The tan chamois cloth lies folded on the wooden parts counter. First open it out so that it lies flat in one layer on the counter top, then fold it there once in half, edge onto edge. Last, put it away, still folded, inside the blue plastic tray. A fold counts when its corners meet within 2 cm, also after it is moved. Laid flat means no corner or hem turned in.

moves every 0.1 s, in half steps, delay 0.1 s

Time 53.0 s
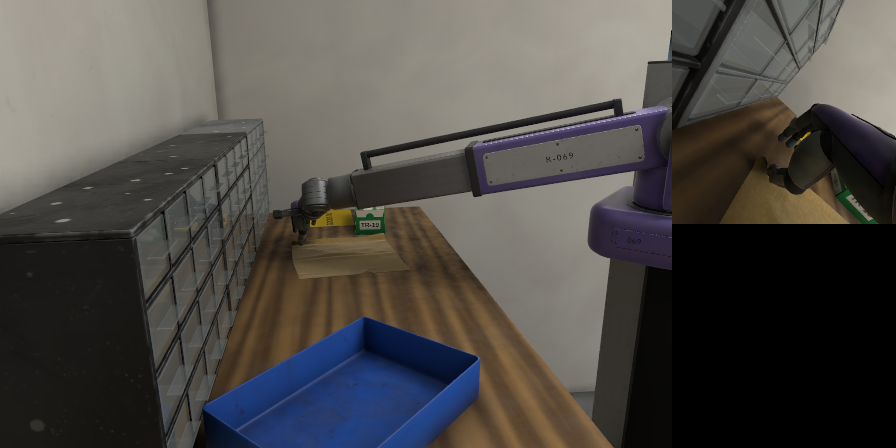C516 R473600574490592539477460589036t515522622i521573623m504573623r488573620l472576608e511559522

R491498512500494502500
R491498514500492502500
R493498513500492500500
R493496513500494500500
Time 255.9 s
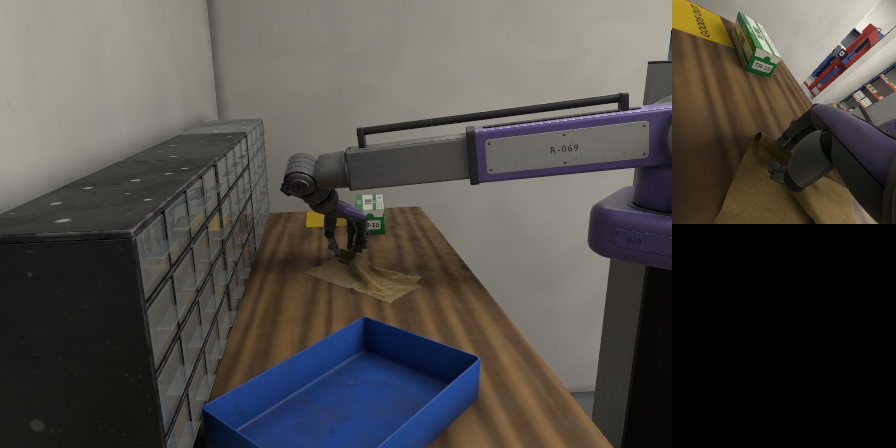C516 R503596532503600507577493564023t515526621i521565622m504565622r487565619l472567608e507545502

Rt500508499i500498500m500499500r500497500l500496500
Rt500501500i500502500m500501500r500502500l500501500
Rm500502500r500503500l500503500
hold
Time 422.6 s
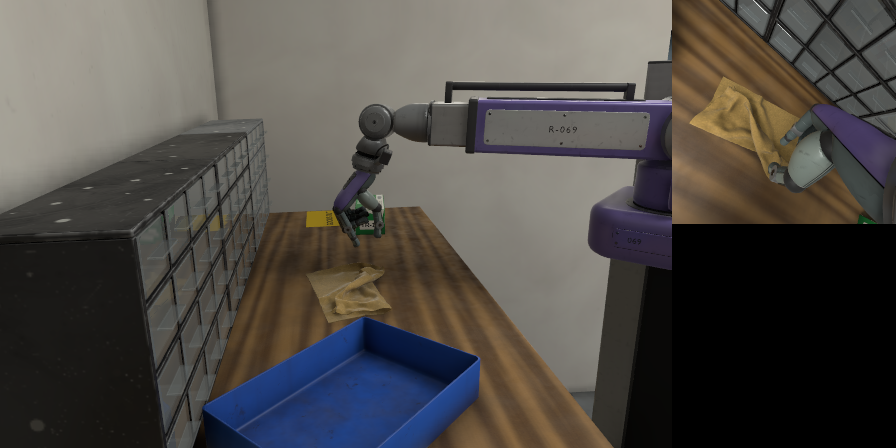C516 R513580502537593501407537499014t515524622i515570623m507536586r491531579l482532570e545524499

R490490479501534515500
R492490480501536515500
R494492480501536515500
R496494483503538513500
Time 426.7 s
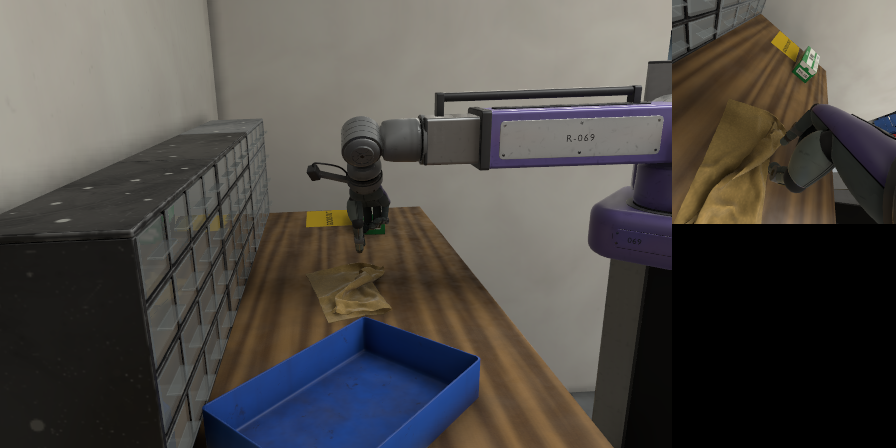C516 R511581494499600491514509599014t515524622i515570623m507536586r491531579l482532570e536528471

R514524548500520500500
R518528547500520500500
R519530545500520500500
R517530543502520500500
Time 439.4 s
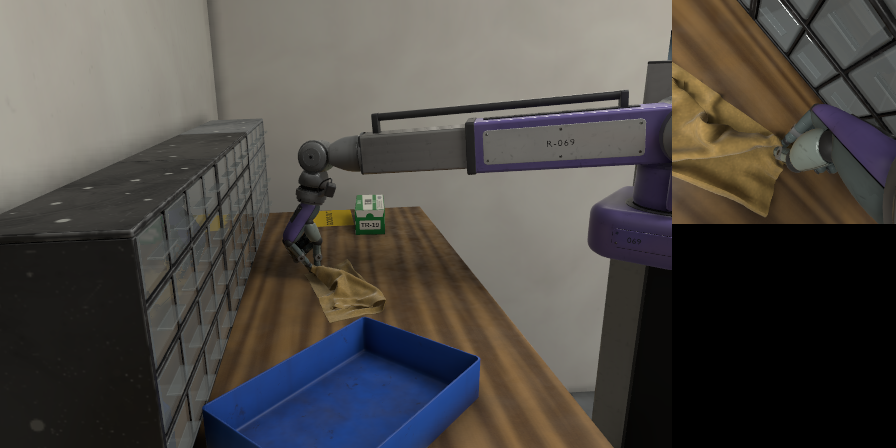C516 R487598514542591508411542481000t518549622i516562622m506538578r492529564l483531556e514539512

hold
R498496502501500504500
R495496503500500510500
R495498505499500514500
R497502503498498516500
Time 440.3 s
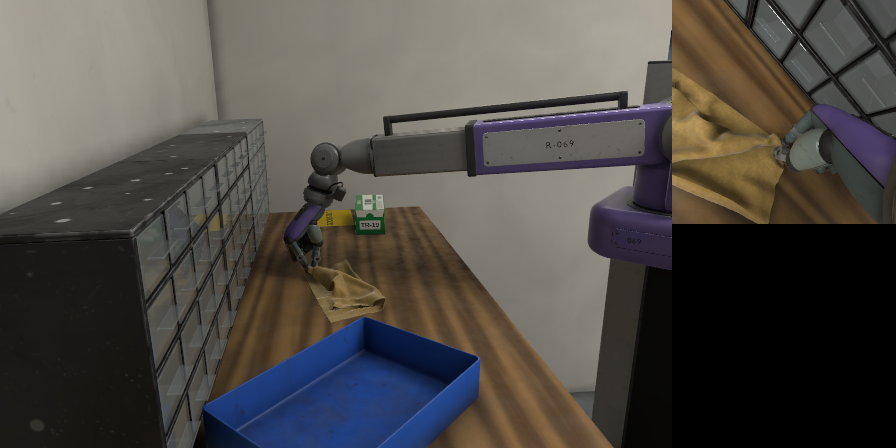C516 R486599515527596506406528480000t518549622i516562622m506538578r492529564l483531556e520540513

R509508496497500516500
R507504497497500514500
hold
R500500498499500504500
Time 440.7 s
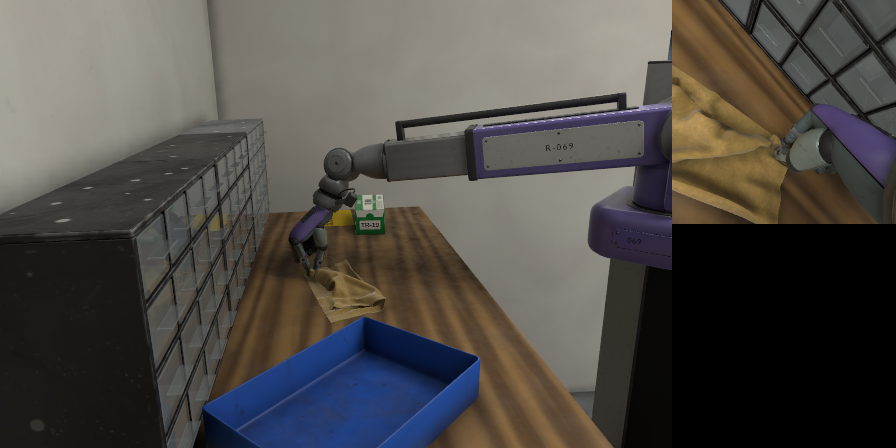C516 R486601514518598504404518479000t518549622i516562622m506538578r492529564l483531556e527543513

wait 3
Rt500517491i503482495m500499498r499500500l500500502
Rt499502497i502491498m500499500r499500503l501499505
Rt498486500i500501500m500499506r499502510l500499509
Rt497480501i499505501m500499505r500501508l499501509
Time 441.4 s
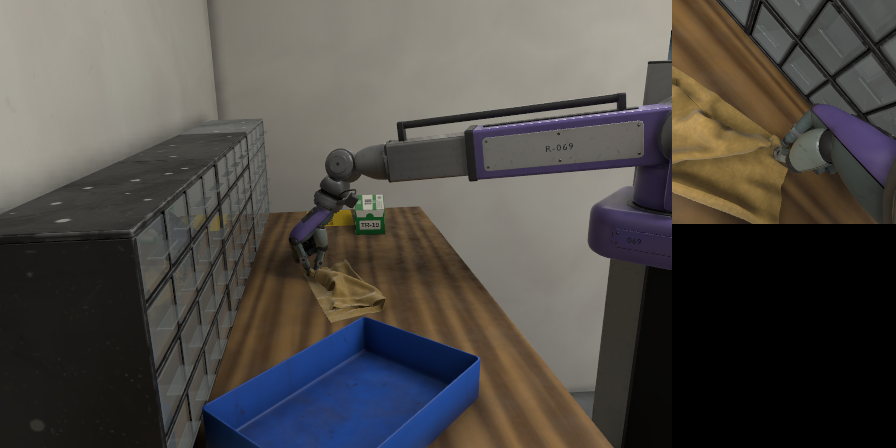C516 R486601514517598504404517479000t518547622i516561622m506537579r492529567l483531558e527544513

Rt497480500i499508501m500500504l499501507
Rt498488500i499506501m500500505r500501503
Rt500496499i500502500m500500504r500501503l500501502
Rr500501503l500501502
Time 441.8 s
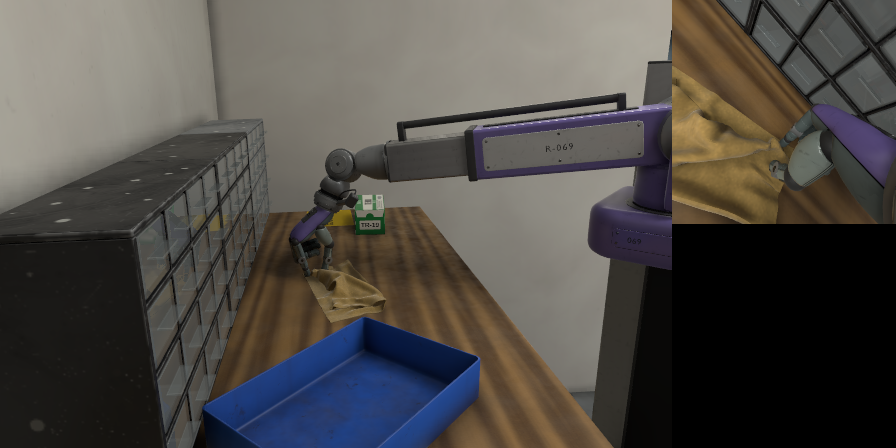C516 R486601514517598504404517479010t515527622i515567623m506536585r492530575l482531566e527544513

Rt500501500l500501502
R498498500l500500504
R498496500l500500503
R498494498
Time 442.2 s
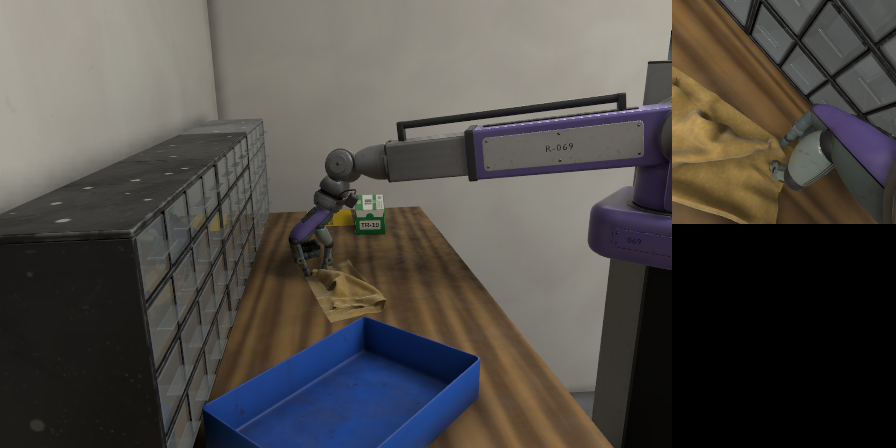C516 R486601514517598504404517479009t515528622i515567623m506536587r492531577l482532569e527544513

R498492498
R498488498
R498484500
R500478498
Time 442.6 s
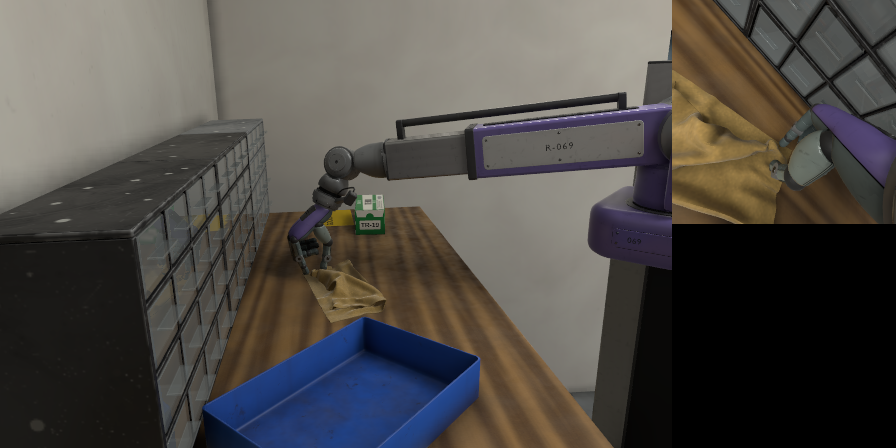C516 R486600514517598504404517479009t515528622i515567623m506536587r492531578l482532570e527543513

R500472500
R504468499
R507470497500502502500
R510478492499506504500
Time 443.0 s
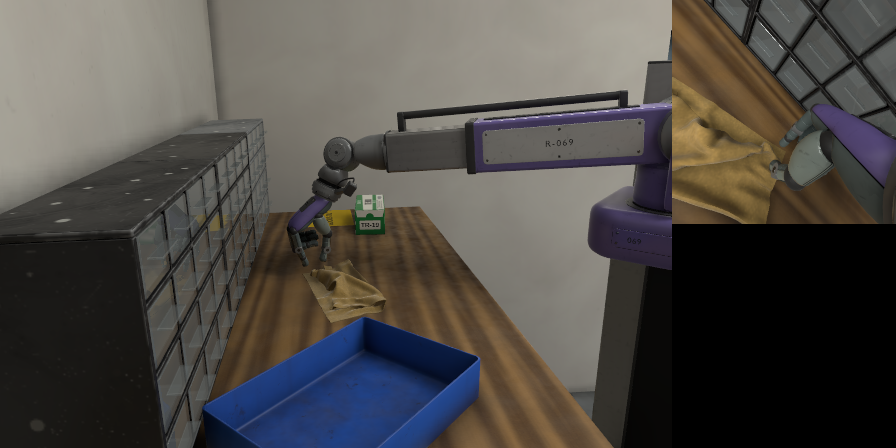C516 R486594514517598504404517479009t515528622i515567623m506536587r492531578l482532570e527539513

R512484484499508506500
R513488478499512506500
R513488478498512508500
R513488480498512508500
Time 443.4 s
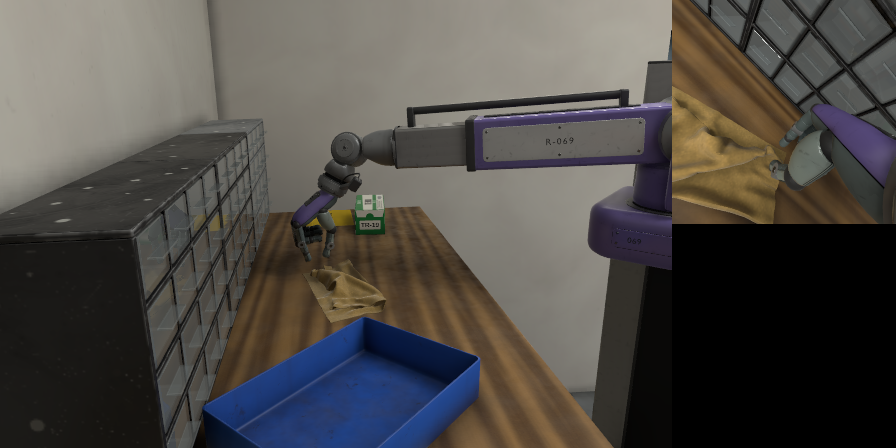C516 R488591511513599502402514485009t515528622i515567623m506536587r492531578l482532570e531536510

R511490486499508506500
hold
hold
hold
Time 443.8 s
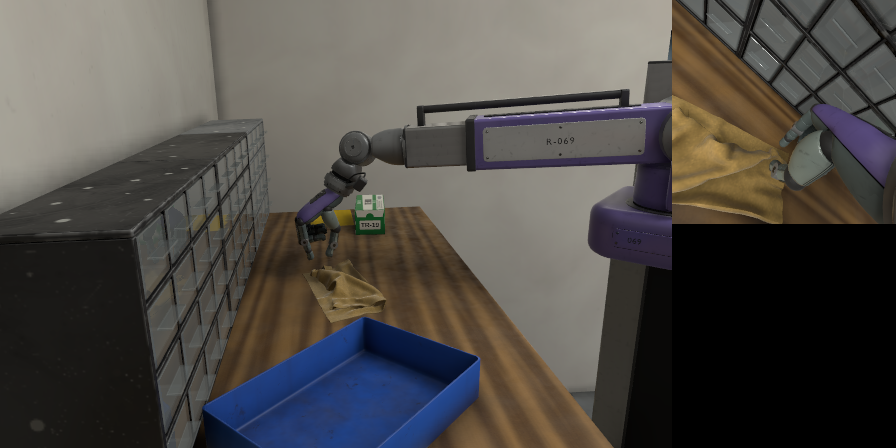C516 R489590509510599501401510490009t515528622i515567623m506536587r492531578l482532570e535536507

R500500502500516502500
R499502504502530502500
R501502506503540503500
R501502504503542503500
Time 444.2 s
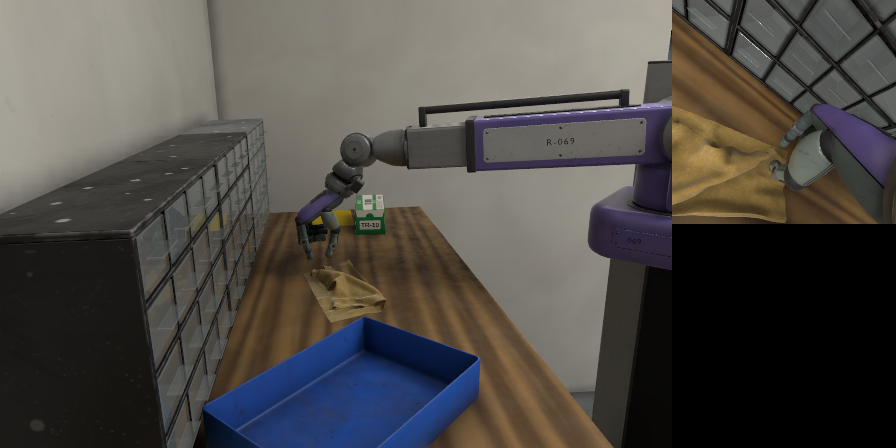C516 R489590509510600500400510502009t515528622i515567623m506536587r492531578l482532570e536536506

R501500504501542504500
R499500506501542504500
R499502506503540503500
R499502506503542503500
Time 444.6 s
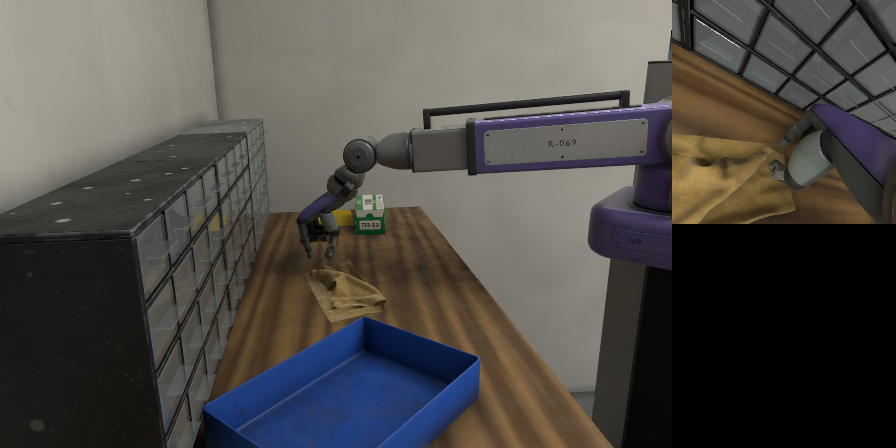C516 R489591511507600499405507530009t515528622i515567623m506536587r492531578l482532570e537537501

R499502506503542503500
R499500506501542504500
R499502504503540503500
R501502506503542503500
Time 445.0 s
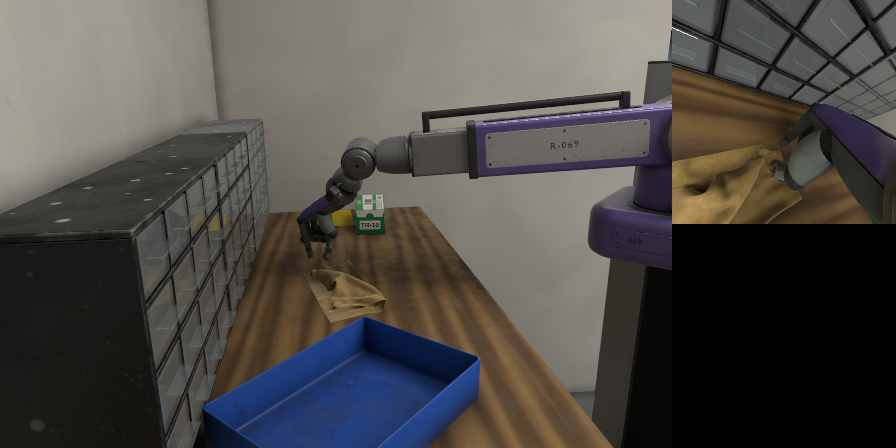C516 R488591512505600498417505555009t515528622i515567623m506536587r492531578l482532570e536538496

R499502504503542503500
R501502506501542504500
R499502506502540502500
R499502506502540502500
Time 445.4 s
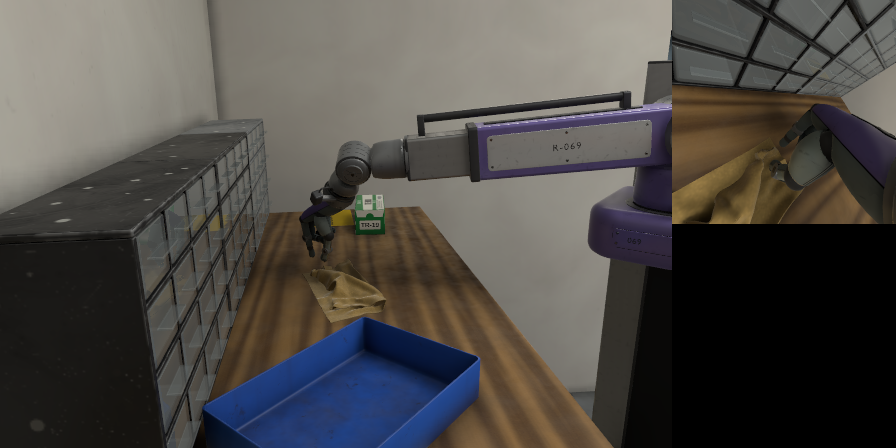C516 R488592513502600499435502576009t515528622i515567623m506536587r492531578l482532570e533539491

R499502504502542502500
R501502504503540503500
R500500502502526502500
hold
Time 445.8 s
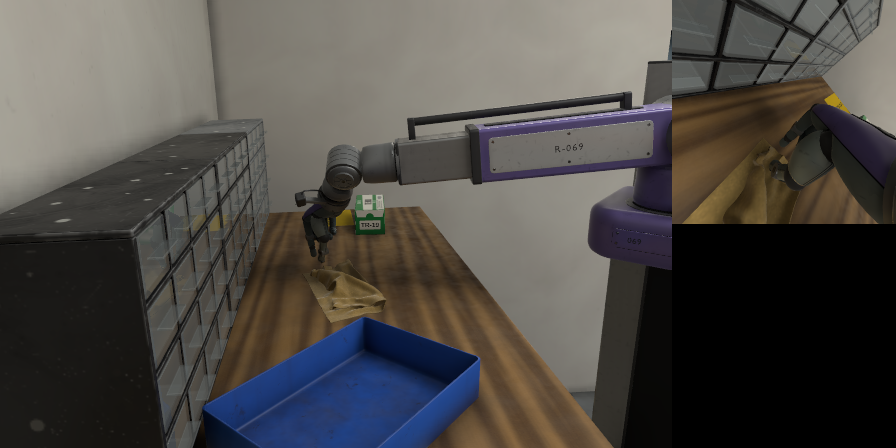C516 R488593514500600500455500589009t515528622i515567623m506536587r492531578l482532570e528540487

R502498500500502500500
R502500500
hold
R502500500504496493500
R507502504511492480500
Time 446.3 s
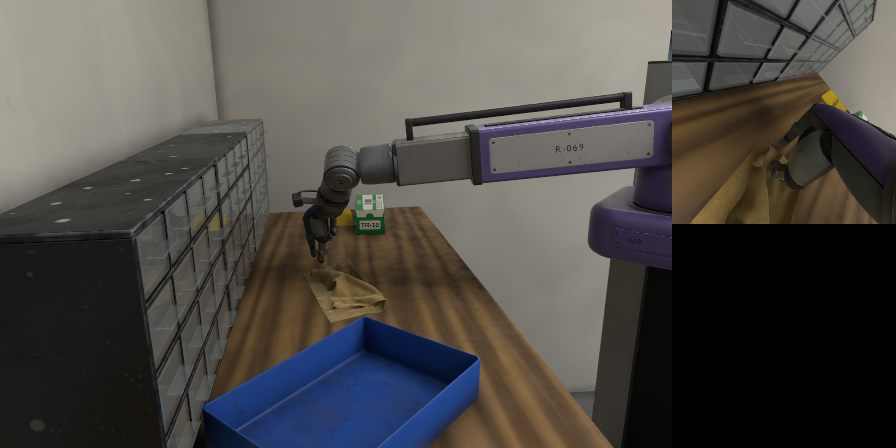C516 R488593514500600500459500591009t515528622i515567623m506536587r492531578l482532570e527540487

R513506507517486471500
R514508509520484467500
R516508510520484467500
R514508509520486466500
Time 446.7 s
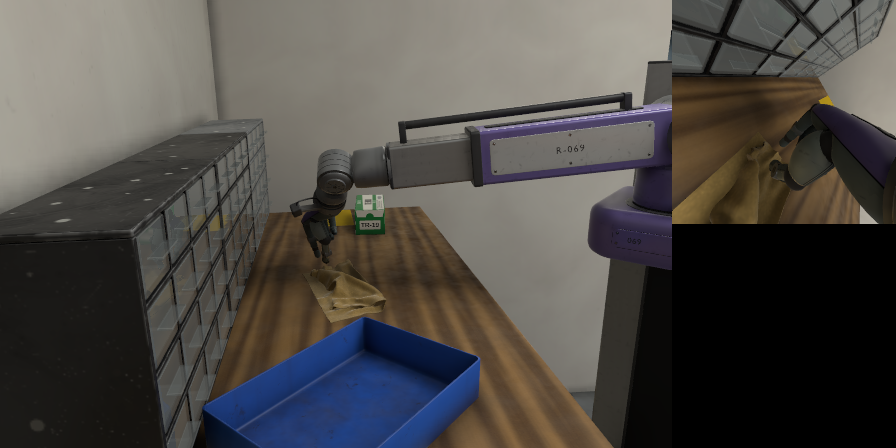C516 R490594516513599508454499589009t515528622i515567623m506536587r492531578l482532570e524541485

R514508509520486466500
R514508509520484466500
R513506507516488473500
R507502504509494486500
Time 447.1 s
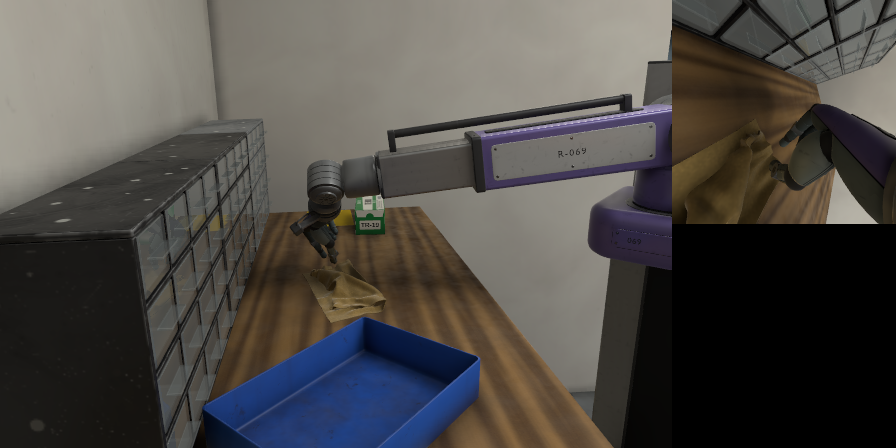C516 R494595518535590525444500583009t515528622i515567623m506536587r492531578l482532570e519545483

R504500501503498495500
hold
hold
R497498497491488504500
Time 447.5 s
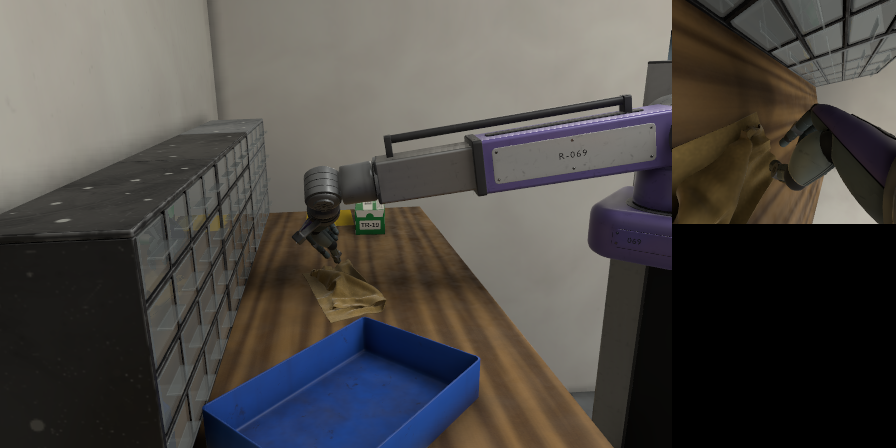C516 R495596519541586530441500581009t515528622i515567623m506536587r492531578l482532570e518547482

R495496495484474507500
R495494497478466507500
R493496496478464507500
R493498496478464507500
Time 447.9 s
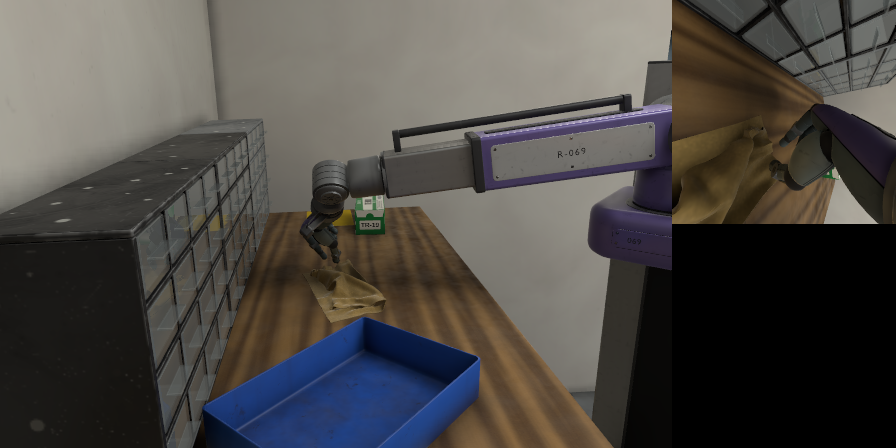C516 R494596518535590527431505572009t515528622i515567623m506536587r492531578l482532570e523544484

R493498496478464507500
R493496496475464509500
R493496496475466509500
R493496496478466507500
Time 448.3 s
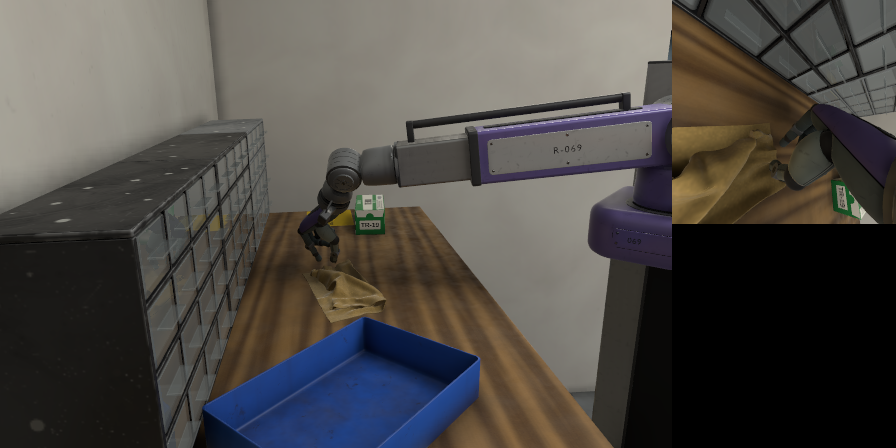C516 R492596518526594521417510554009t515528622i515567623m506536587r492531578l482532570e529541492

R492496498478466507500
R490498498478464507500
R492498498476464507500
R493498496476466507500
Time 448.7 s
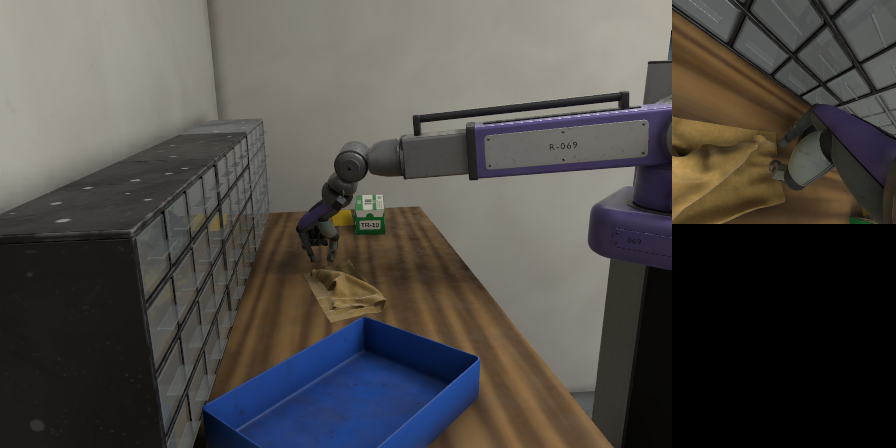C516 R489595517516598511405513529009t515528622i515567623m506536587r492531578l482532570e533539500

R493498496478468507500
R494506499485478505500
R498516500
R502520498
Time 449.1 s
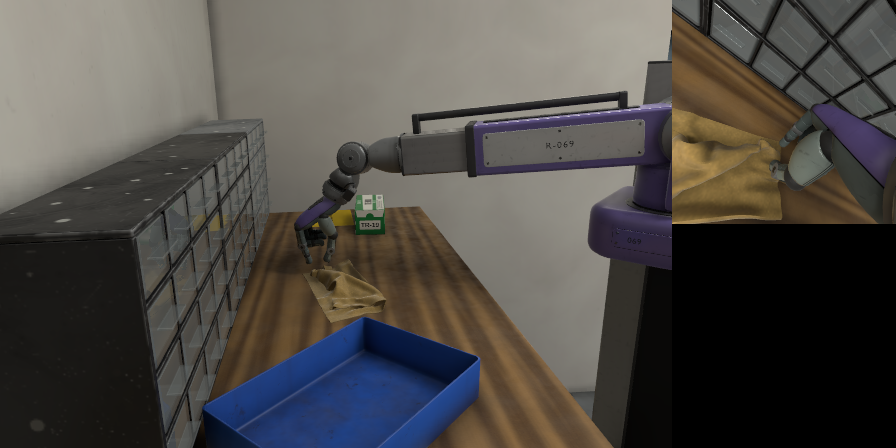C516 R488595516511599500401511507009t515528622i515567623m506536587r492531578l482532570e533540509

R502520498
R504516499501500504500
R508512500501500506500
R513510499500500508500
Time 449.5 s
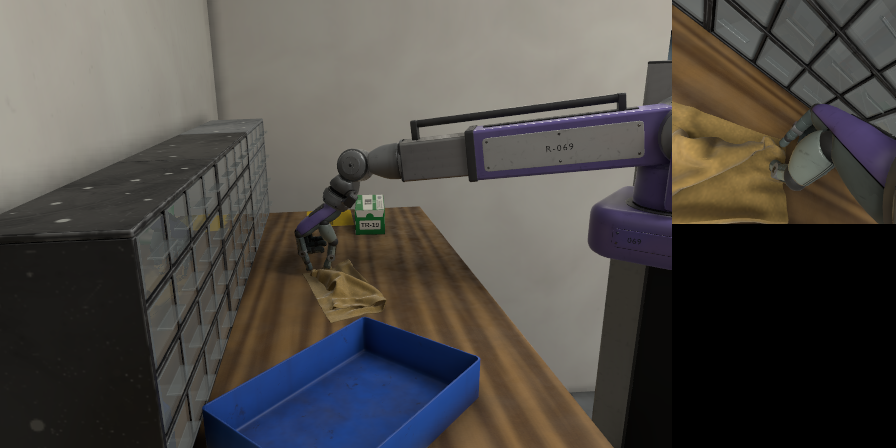C516 R488599516510599499401510506009t515528622i515567623m506536587r492531578l482532570e534543510

R511508498500500508500
R509508498501500506500
R506506499501500506500
R504506499501500506500t500505499i500498500m500500499
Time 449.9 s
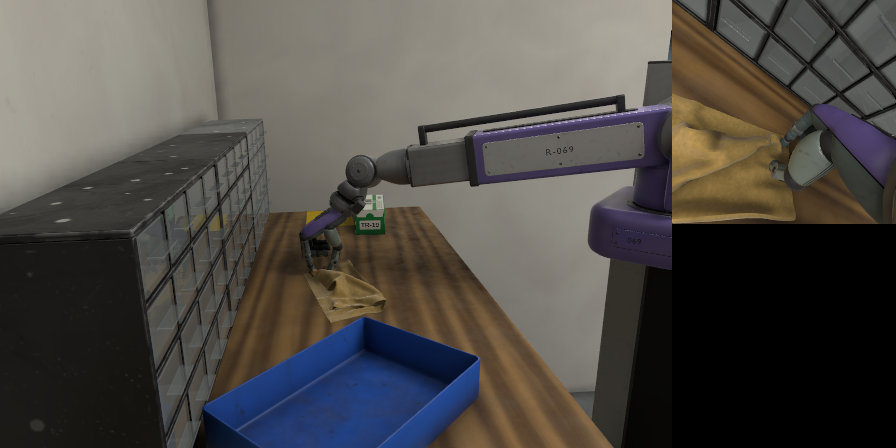C516 R489601516505600499400505506009t515528622i515567623m506536587r492531578l482532570e538546510

R504504499501500506500t501511497i501491498m500498496r500499496l501500497
R504502499t502517494i502484496l502499496
Rt502513496i502488497m500498496r500499496
Rt501505499i501496499m500498496r500499496l502499496
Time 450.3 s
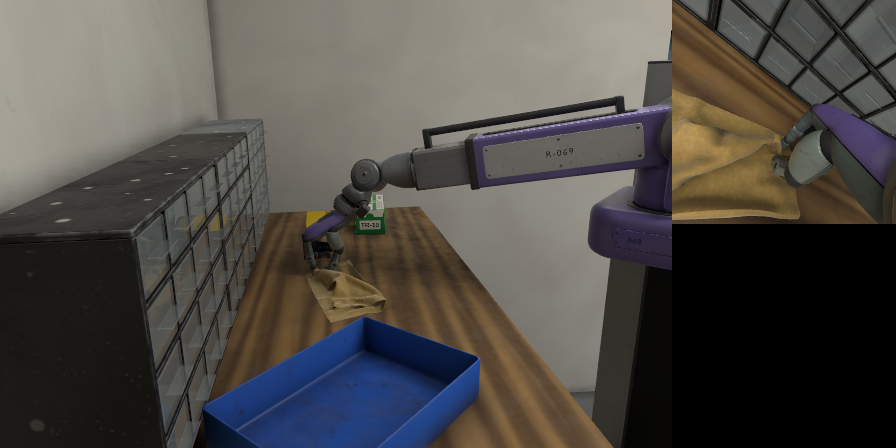C516 R490602516502600500400502506000t516537619i516559621m506535584r492531576l482532568e540548509

Rt500500501i500501501m500498496r500499496l501499496
Rt500498501i500502501m500499496r500499496
Rt499497501i499502501
Rt499492502i499507501m500501502r499501502l500500502
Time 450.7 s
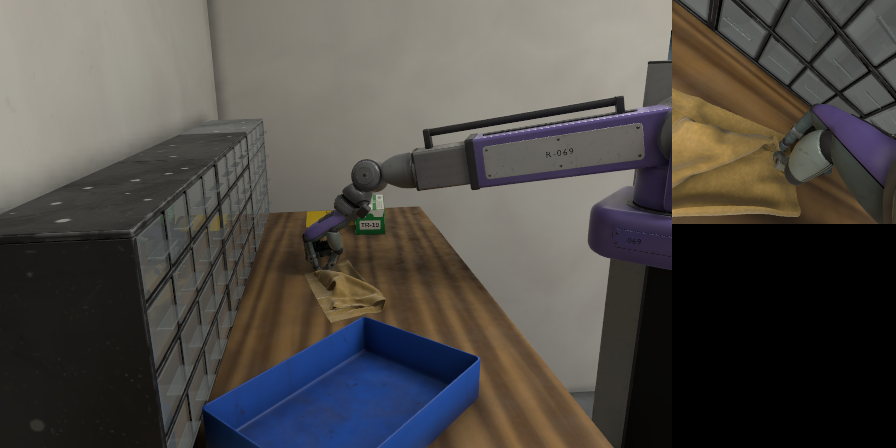C516 R490603516502600500400502506000t516540619i517557621m506533580r492529572l483530563e540548509

Rt499487503i498511502m500503507l499502507
Rt499487502i499511501m500503508r500501503
Rt500490502i499509501m500501504r500501503
Rt500492501i500506500m500501502r500501503
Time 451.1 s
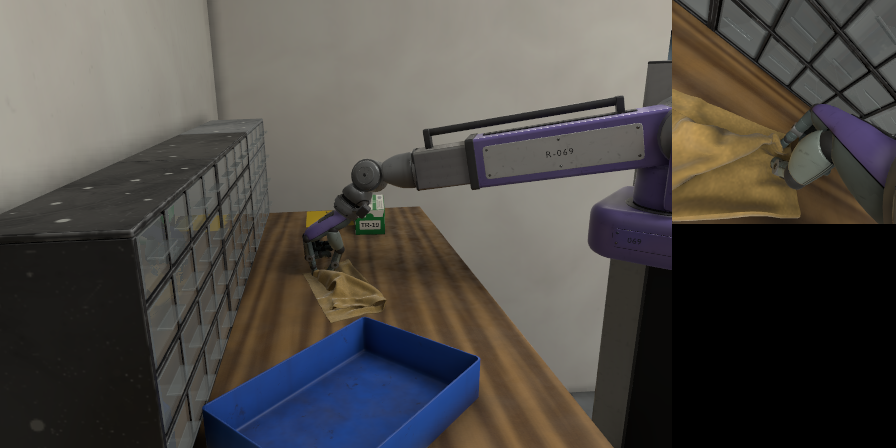C516 R490602516502600500400502506006t515530621i515566623m506535585r491530575l482531567e540548509

Ri500505500l500501502
Rt500495501l500501502
hold
Ri499502500
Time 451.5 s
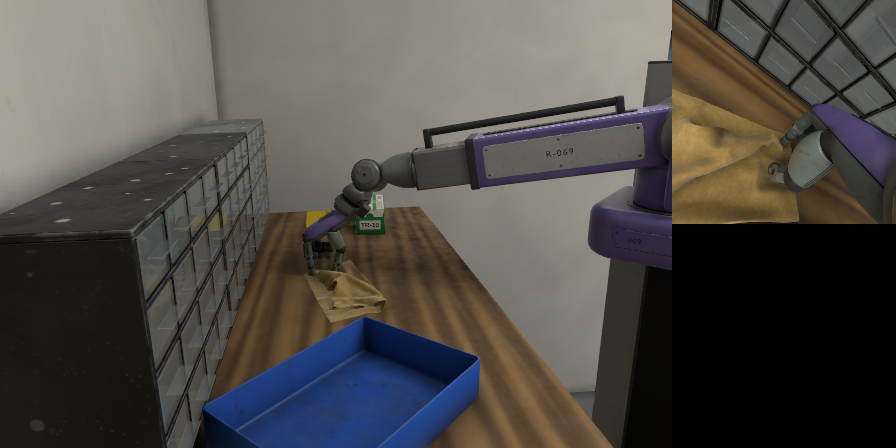C516 R490602516502600500400502506015t515524622i515572623m506536587r492531578l482532570e540547509

R500500500t500501500i500499500
Rt500507498i500494499m500499499r500499498l501500499
Rt501511497i501489498m500498496r500499496l501499496
Ri501491499l502499496
R498498498t501508498i501493499m500498496r500499496l502499496
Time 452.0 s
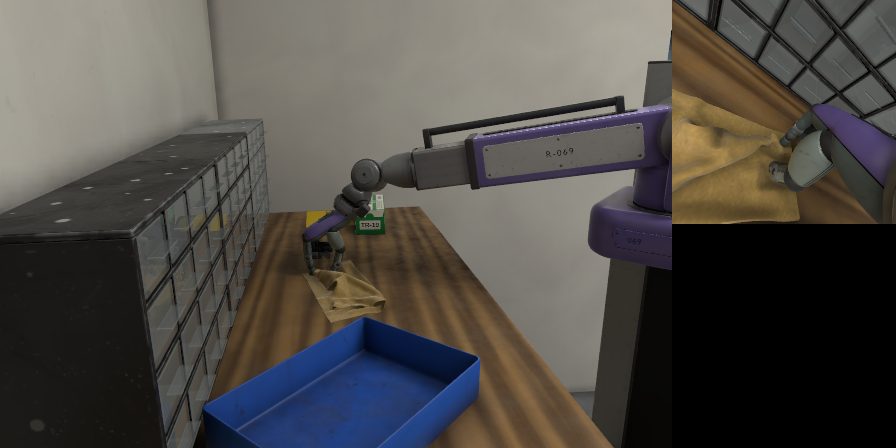C516 R490602516502600500400502506012t515526621i515570623m506536586r492531577l482532570e540548509

Rt500505499m500498496r500499496l502500496
Rt500502500i500499500m500498496r500499496l501499496
Rt500498501i500502501m500499496r500499496l501499496
Rt499496502i499504501m500499496r500499496l500500497
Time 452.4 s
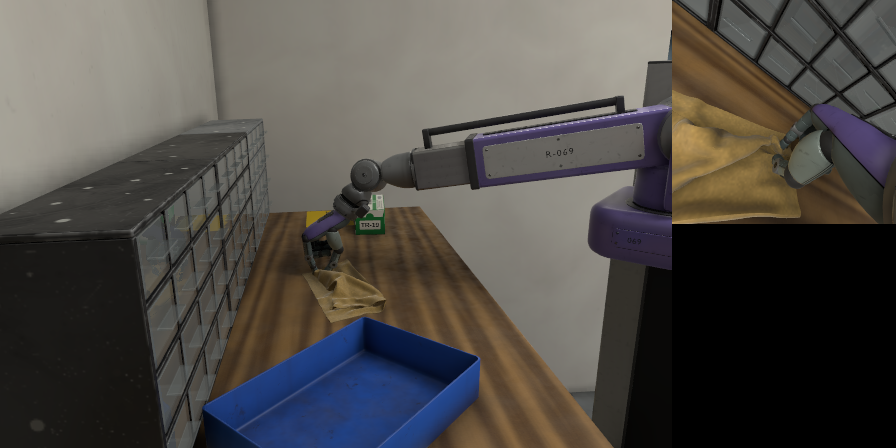C516 R490602515502600500400502506000t516536619i516561621m506533581r492530573l483531564e540547509

Rm500500497r500500496l500500499
Rm500501499r500500499l500501502
Rm500501502r500501501l500500504
R500498500t500499500i500502500m500501504r500501503l500501505
R500494500m500501505r500501503l500501505
R500490500t500494501i500504501r499501503l499501504
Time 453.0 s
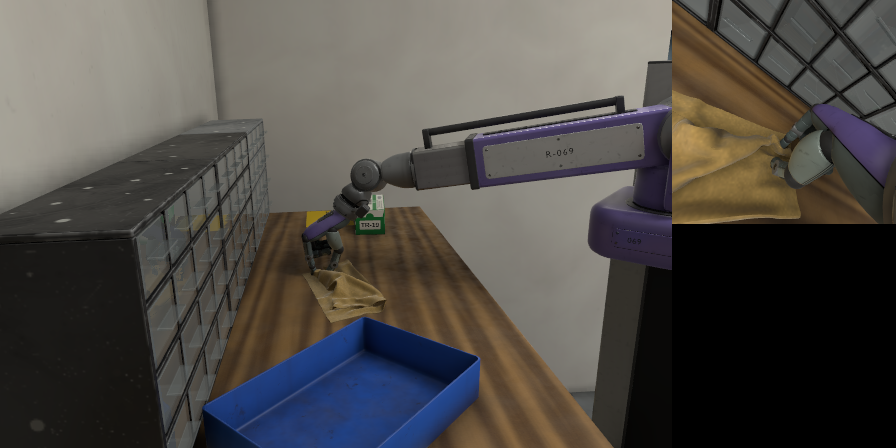C516 R490602515502600500400502506002t515532621i515565622m507534579r492530571l483531563e540547509

R498484500t500493501i500505501m500501503r499501503
R498480500m500501503r499501503l500501502
R500474500m500501503l500501502
R502472498502502500500m500502504r500500502l500501502
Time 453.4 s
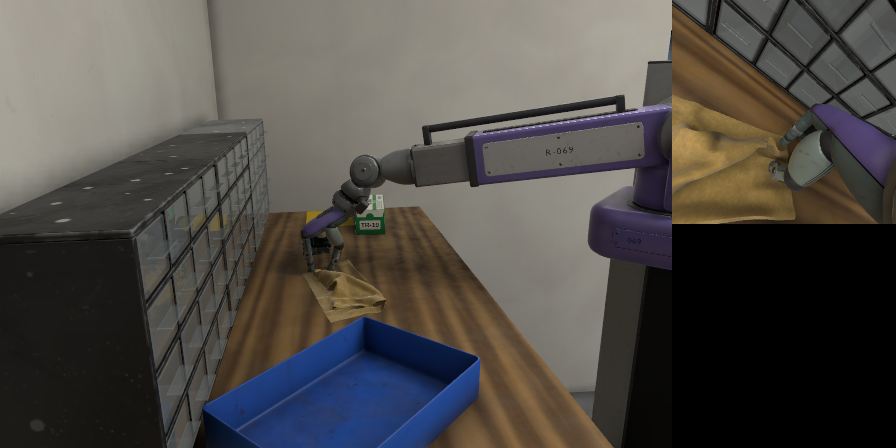C516 R489600516502600500400502506012t515526622i516570623m507535583r491531576l482532567e540545509

R504478499507514497500
R506490499511526494500
R506496499516534491500l500500503
R506496501518536492500
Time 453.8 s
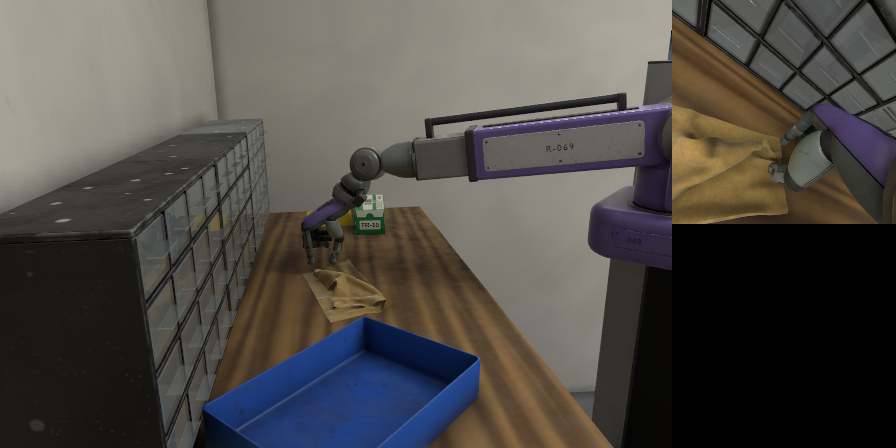C516 R490596516504600503401503514014t515525622i516571623m507537587r491531578l482533568e540542506

R506496501518534492500l500500501
R506496501520534492500l501500501
R506498501521536490500
R504498501519536490500
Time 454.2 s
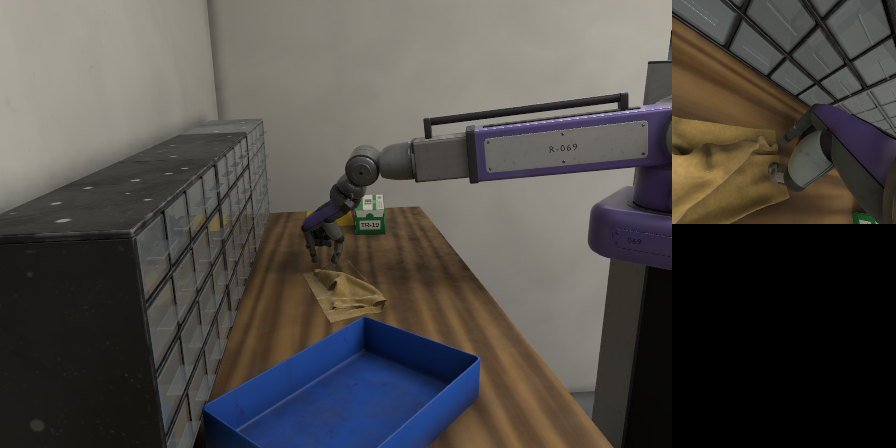C516 R491596517511599513407505537014t515525622i516571623m507537587r491531578l482532570e537541497

R503498503519536490500
R506496501518536492500
R506496501518534492500
R505498503518534492500
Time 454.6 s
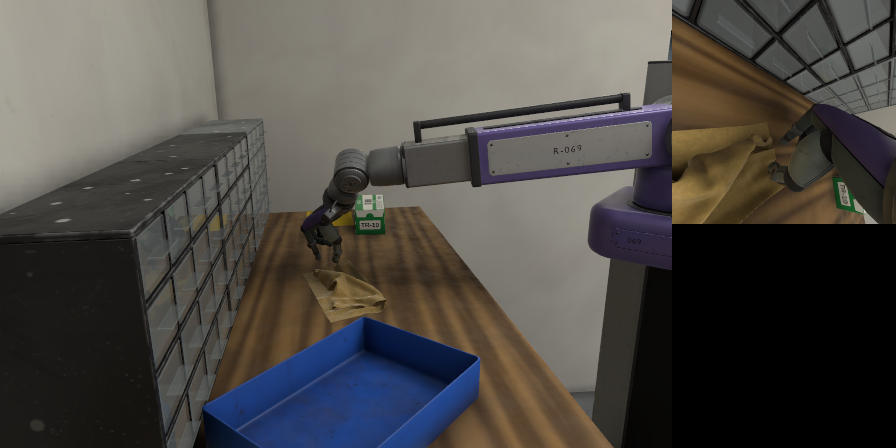C516 R492595517520596520418505557014t515525622i516571623m507537587r491531578l482532570e531542489

R503498503519534490500
R505498503518534492500
R504498501513522495500
R502498500507510497500
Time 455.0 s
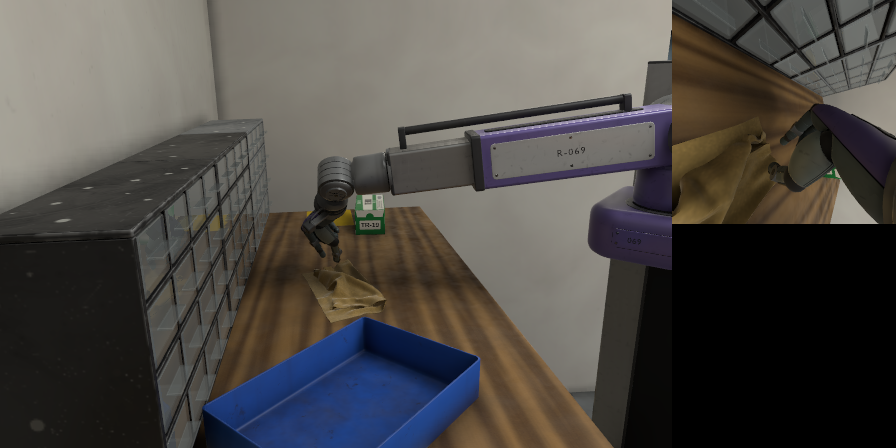C516 R494595518532591526435501576014t515525622i516571623m507537587r491531578l482532570e523544484

hold
hold
hold
R500500498492486500500
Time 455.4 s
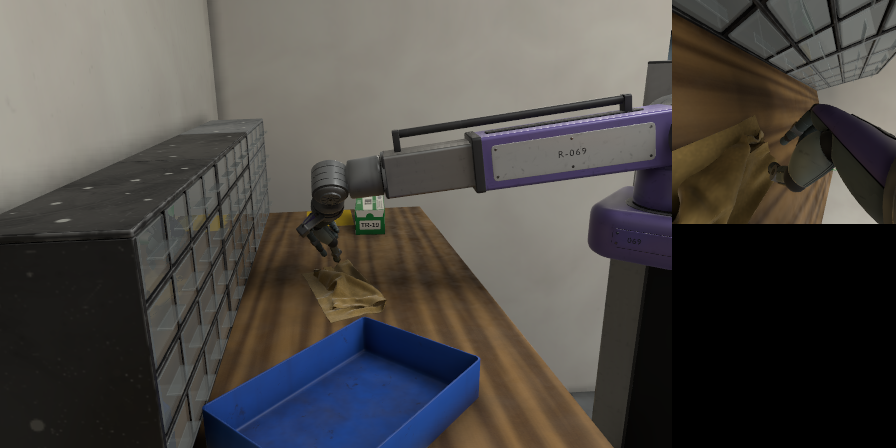C516 R494595519534590527439499579014t515525622i516571623m507537587r491531578l482532570e522545482

R499502496483472502500
R500502498479464503500
R498500498478464505500
R498500498478464505500
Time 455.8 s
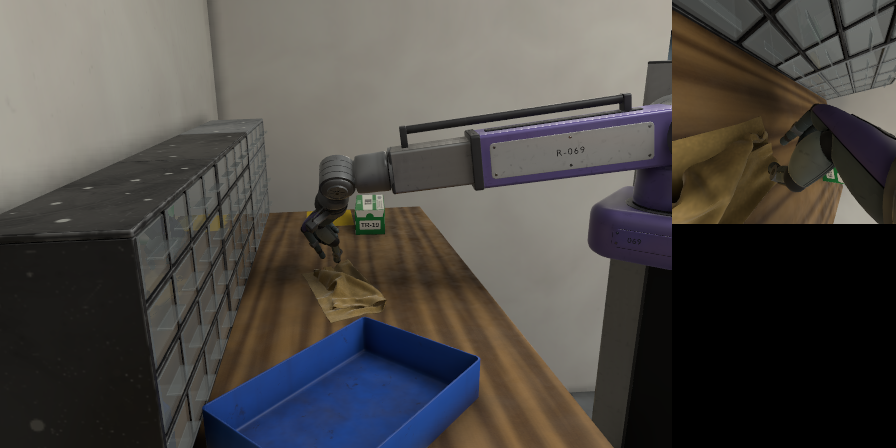C516 R494595518530592524428505569014t515525622i516571623m507537587r491531578l482532570e526543486

R499500496478464505500
R498500498481464504500
R498500498481464504500
R497500497478464505500
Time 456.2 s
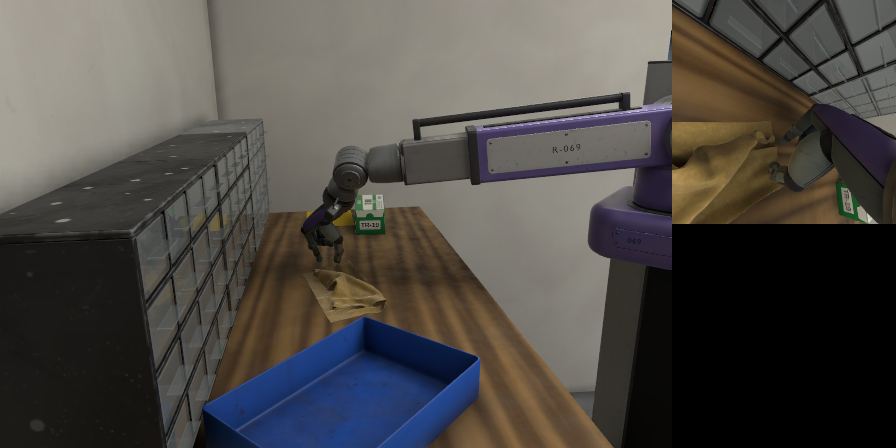C516 R493596517522596517413511549014t515525622i516571623m507537587r491531578l482532570e532541493

R497502497478464505500
R498502498478466505500
R498502498479466503500
R498500498479464503500
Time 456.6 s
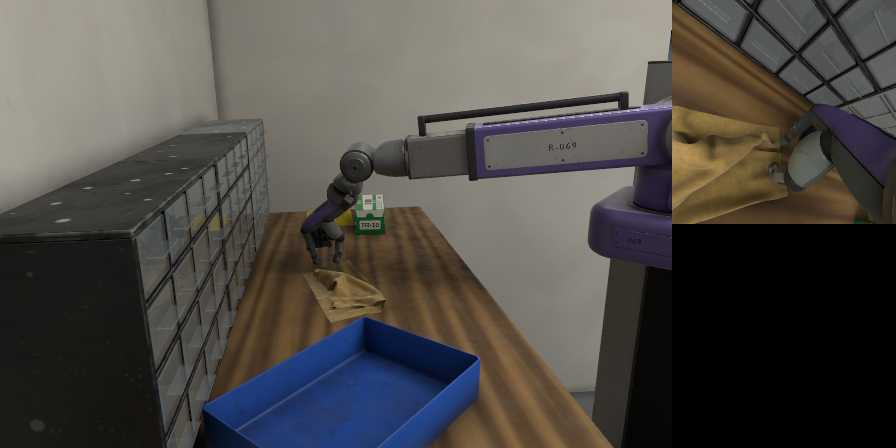C516 R492596516516598509404513525014t515525622i516571623m507537587r491531578l482532570e536540502

R496502499481466504500
R498512500487478503500
R500522498
R504520501499498504500
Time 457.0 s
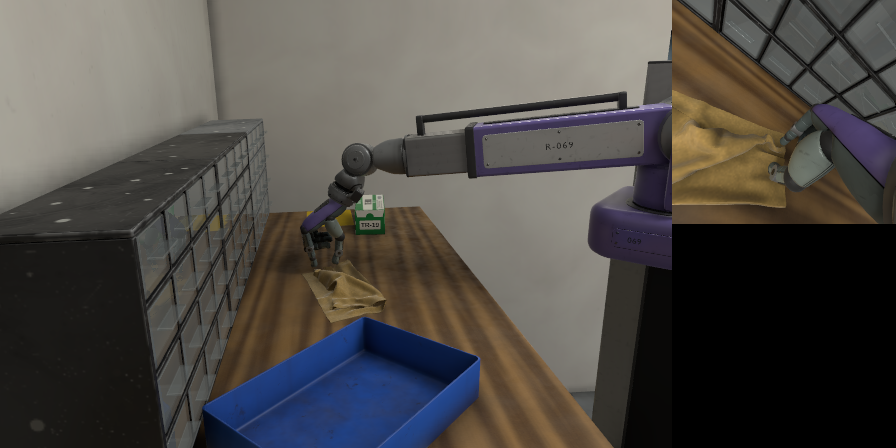C516 R491597516513599500401513503014t515525622i516571623m507537587r491531578l482532570e536541511

R506514501500500508500
R507510504500500510500
R507510504500500510500
R507508504500500508500
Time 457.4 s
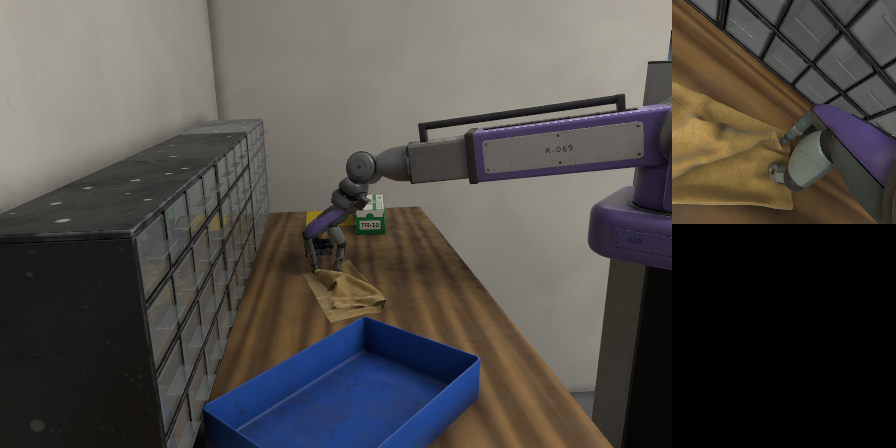C516 R492601516509600499400509502014t515525622i516571623m507537587r491531578l482532570e538545511

R506506501501500506500
R504506499501500506500
R504506501501500506500i499500500
hold
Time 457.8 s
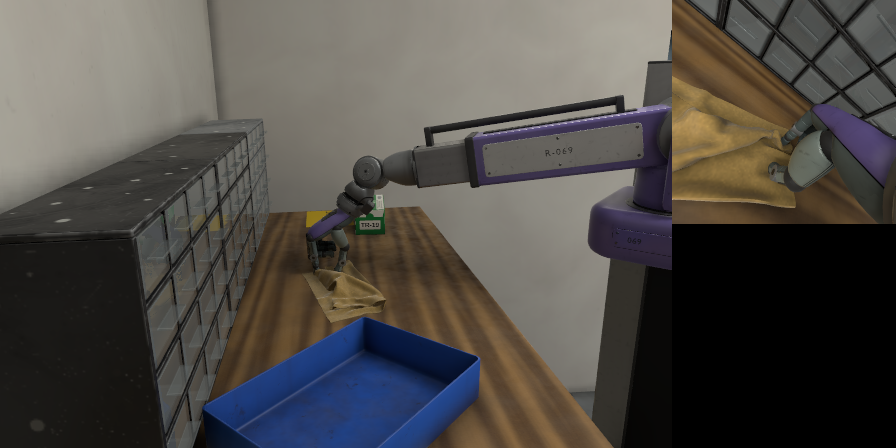C516 R493602517504600499400504502014t515525622i516571623m507537587r491531578l482532570e542547511

hold
hold
R500500500
Rt499498500i500499499
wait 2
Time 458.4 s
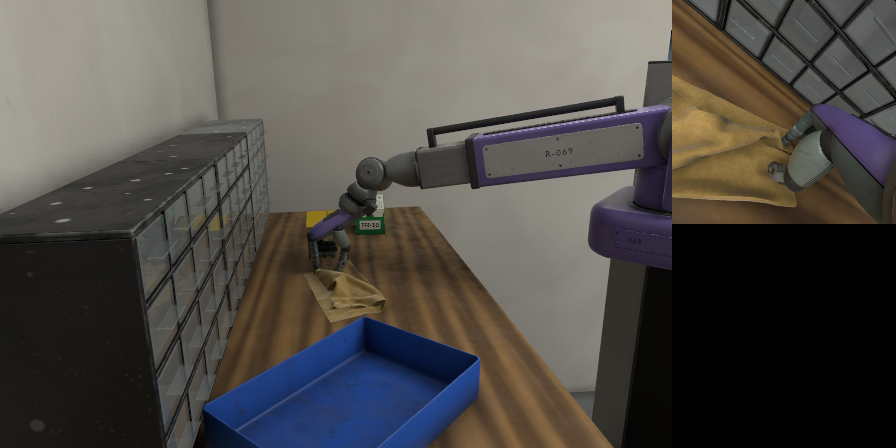C516 R493602517502600499400502502013t515525622i515571623m507537587r491531578l482532570e543547511

hold
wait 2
Rt499499501i500500501
Rt500496501i501503501
Rt500491501i501508501
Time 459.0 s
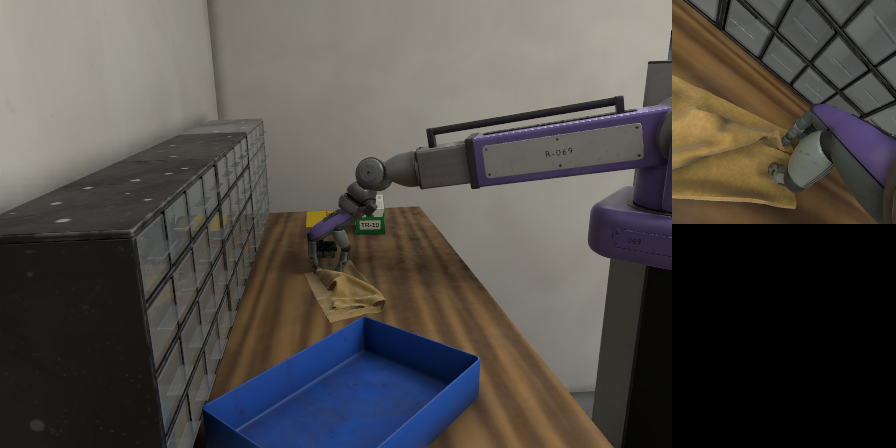C516 R493602517502600499400502502014t515524622i515570622m507537587r491531578l482532570e543547511

R498502498t500487501i501513500
R498504498t500482500i500517499
Rt500483499i500517498
Rt500485498i500514498
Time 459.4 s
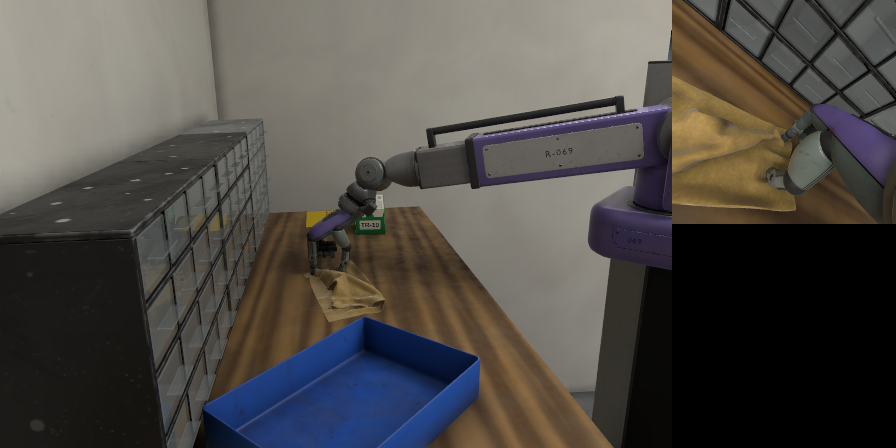C516 R493602517502600499400502502028t515516623i516580623m507537587r491531578l482532570e542547511

hold
R498502500t501504500i500495501m500499499
R496502499t501517500i500483501m500498496r500499496l501499497
R494502499t501525499i501474501
